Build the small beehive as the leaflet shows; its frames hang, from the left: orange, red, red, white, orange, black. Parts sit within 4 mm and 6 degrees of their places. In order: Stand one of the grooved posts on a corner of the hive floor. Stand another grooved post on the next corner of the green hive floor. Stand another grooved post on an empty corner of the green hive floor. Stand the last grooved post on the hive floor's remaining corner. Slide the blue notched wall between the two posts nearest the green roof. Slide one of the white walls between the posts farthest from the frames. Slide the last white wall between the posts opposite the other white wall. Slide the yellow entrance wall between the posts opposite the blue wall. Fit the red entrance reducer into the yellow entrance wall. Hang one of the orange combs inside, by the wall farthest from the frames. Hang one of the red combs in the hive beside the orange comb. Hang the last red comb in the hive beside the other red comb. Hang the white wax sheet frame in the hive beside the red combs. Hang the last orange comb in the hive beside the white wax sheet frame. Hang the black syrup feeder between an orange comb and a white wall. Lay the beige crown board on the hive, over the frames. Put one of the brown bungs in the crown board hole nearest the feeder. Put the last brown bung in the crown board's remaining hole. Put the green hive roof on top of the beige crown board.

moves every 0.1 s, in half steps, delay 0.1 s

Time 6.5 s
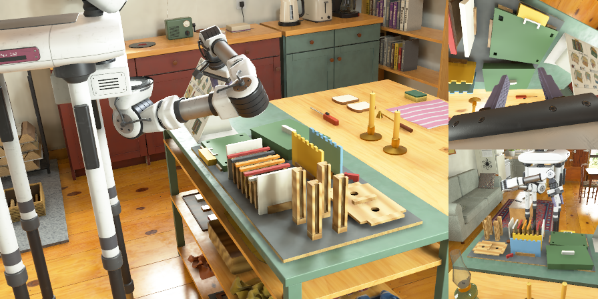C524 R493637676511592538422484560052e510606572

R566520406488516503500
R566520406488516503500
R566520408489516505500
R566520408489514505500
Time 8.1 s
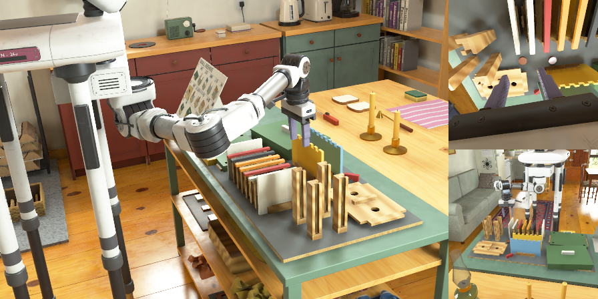C524 R548654598504600505457497590052e484617533

R559518416491514506500
R548514433493510505500
R533508454495508504500
R517504478
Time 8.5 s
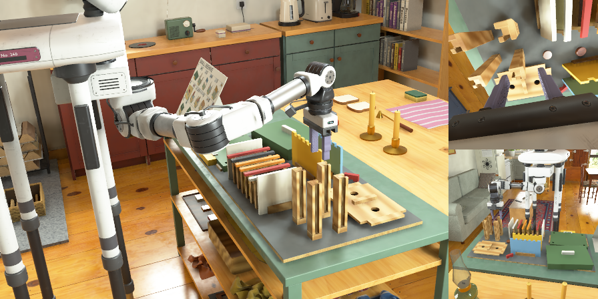C524 R559658581499600501465499594052e484614533

hold
R500500500
hold
hold
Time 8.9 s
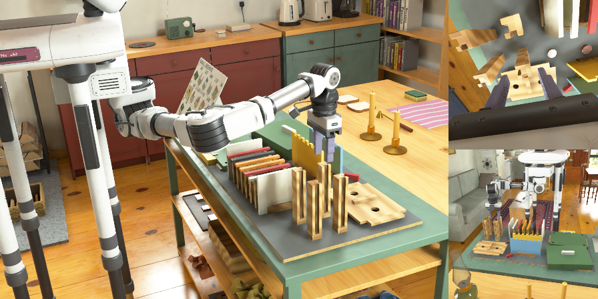C524 R560658580498600500466500594052e485614534

hold
R500518500
R501536502500498500500
R503558501
R500568500
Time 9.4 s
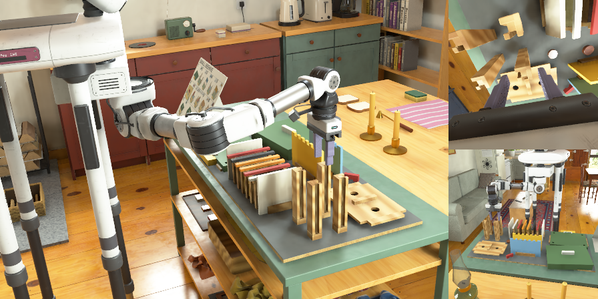C524 R560661580499600500466500594052e485616534

R500558500
R500536500
R500516500
R500506500
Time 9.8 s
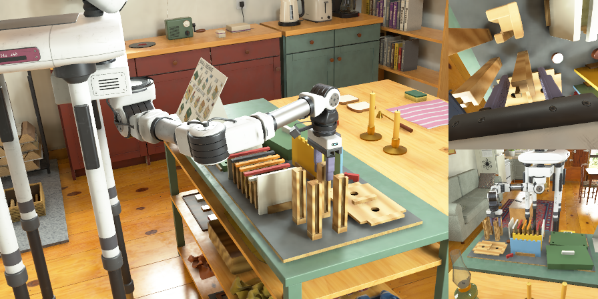C524 R560673580498600500466500594052e485621533

hold
R500500500500500500467
hold
hold
hold
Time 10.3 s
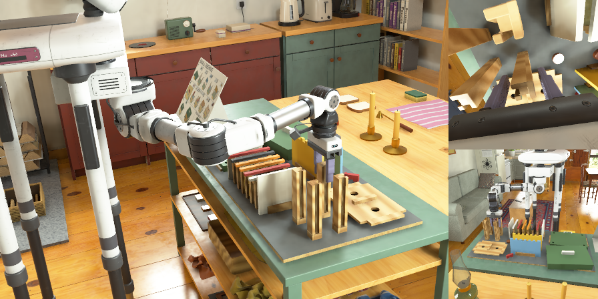C524 R560674580499600500466500594047e484622533

hold
hold
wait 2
R500486500
R501468502
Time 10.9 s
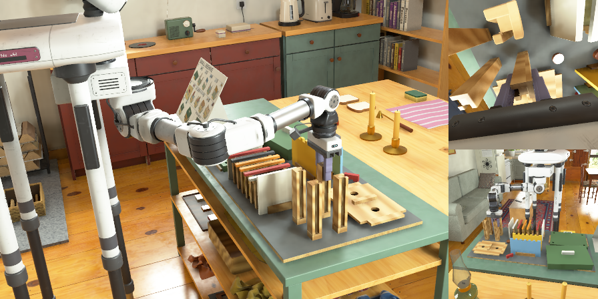C524 R560673580499600500466500594030e484622533

R500442504500502500500
R496424512500508500500
R488416533500526500500
R481420555500546500500e510442520
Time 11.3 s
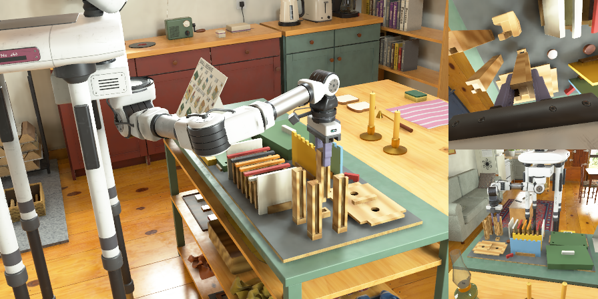C524 R560661582499600500470500595030e485616534

R476438568500558500500e507432523
R474456575501564502500e511442526
R473470576501566502500
R473478578500566500500
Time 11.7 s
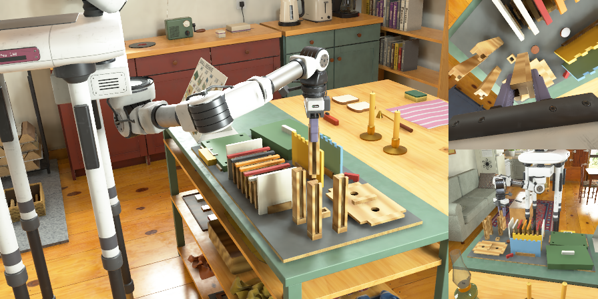C524 R555649596498600500513501599030e487604538

R473484578500566500500
R473488578502568499500e520482528
R473492576502568499500e520486528
R473494576500566500500
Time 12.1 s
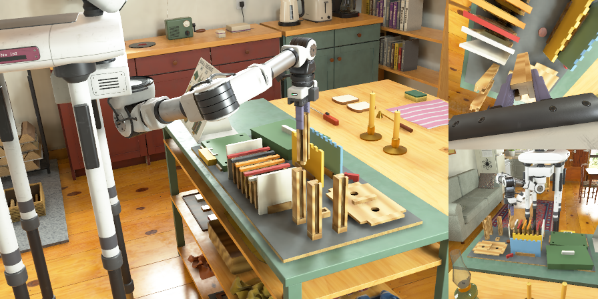C524 R549646612498600500558501581030e491598544

R473494576500566500500
R473496578501566502500
R473498578503566501500e523486540
R473500576502568499500e525494540
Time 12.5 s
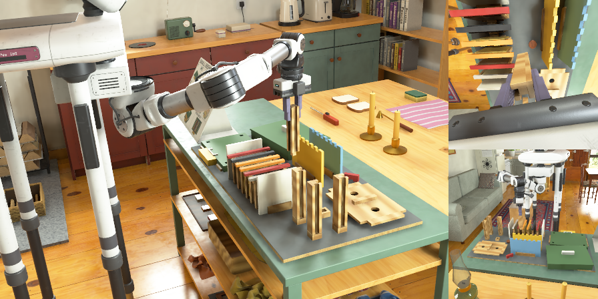C524 R543645629498600500589502545030e495593552

R473502576500568500500e530508542
R473504576500566500500e530504546
R473506576500566500500e530508548
R473506576500566500500e529508551
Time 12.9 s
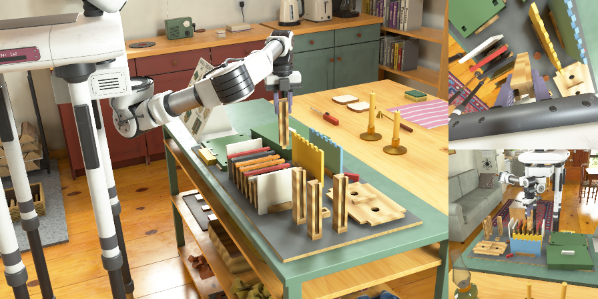C524 R538645645498600500600502498030e501593561

R473508578503566501500e524500553
R474510575503568501500e524504555
R473512576500568500500e526512559
R473518576500566500500e523506562
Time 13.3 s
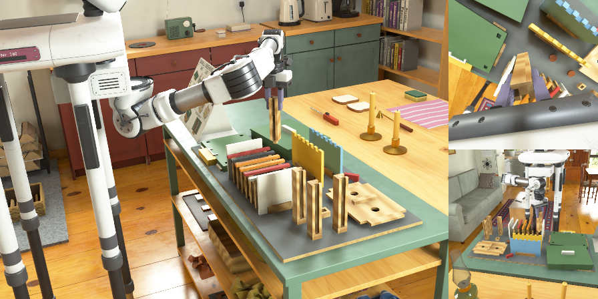C524 R532647661498600501587502451030e506594572

R473524576500566500500
R474530575500566500500e519510562
R475548571500562500500e522532560
R478562563502556499500e519534553
